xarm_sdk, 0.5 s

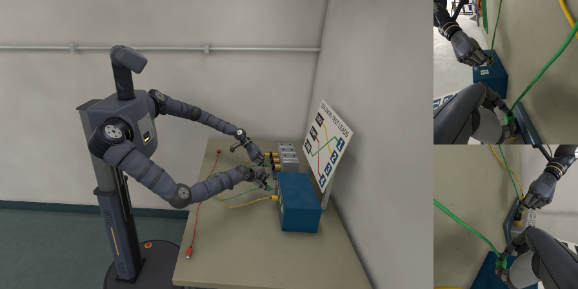R 672 93 69, 72 5 -69, -7 100 0, 7, tips 17 31 124, 17 61 125, 7 45 63, -10 43 56, -22 42 50. L 657 311 67, 77 6 -63, -8 100 0, 7, tips 16 -31 124, 15 -62 125, 7 -45 63, -10 -43 56, -22 -42 51. Base. Camera 593 -986 856, -14 88 -46, 99 16 0
right.set_servo_cartesian([671.5, 93.0, 69.3, 180.0, 46.5, -176.0])
right.set_gripper_position(58)
right.move_thumb(16.6, 31.4, 124.0)
right.move_index(16.8, 60.7, 125.0)
right.move_middle(6.8, 45.1, 63.0)
right.move_ring(-10.0, 43.2, 55.8)
right.move_little(-21.9, 41.8, 50.5)
left.set_servo_cartesian([656.6, 311.1, 67.4, 179.7, 51.0, -175.9])
left.set_gripper_position(64)
left.move_thumb(15.7, -30.9, 123.6)
left.move_index(15.4, -61.7, 125.1)
left.move_middle(6.9, -44.6, 62.6)
left.move_ring(-10.1, -42.8, 55.8)
left.move_little(-21.9, -41.9, 50.9)
base.move(0.0, 0.0, 0.0)

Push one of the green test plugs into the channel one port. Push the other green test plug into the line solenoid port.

right.set_servo_cartesian([680.3, 93.5, 57.1, 179.6, 46.9, -176.3])
right.set_gripper_position(0)
right.move_thumb(18.1, 48.4, 117.9)
right.move_index(18.5, 45.1, 119.2)
right.move_middle(6.8, 44.7, 63.0)
right.move_ring(-10.3, 42.5, 56.1)
right.move_little(-21.4, 41.3, 50.8)
left.set_servo_cartesian([665.2, 311.3, 53.5, 179.6, 51.0, -175.9])
left.set_gripper_position(0)
left.move_thumb(16.4, -38.0, 121.8)
left.move_index(16.0, -54.9, 123.3)
left.move_middle(6.9, -44.6, 63.1)
left.move_ring(-10.6, -42.3, 56.2)
left.move_little(-21.5, -41.9, 50.9)
